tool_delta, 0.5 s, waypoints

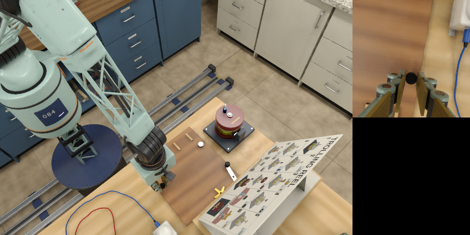R -126 993 350, 1 100 -1, -76 0 -65, 21. Camera 1056, -6 83 55, 100 7 0

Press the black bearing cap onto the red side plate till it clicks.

R497414431500499500479
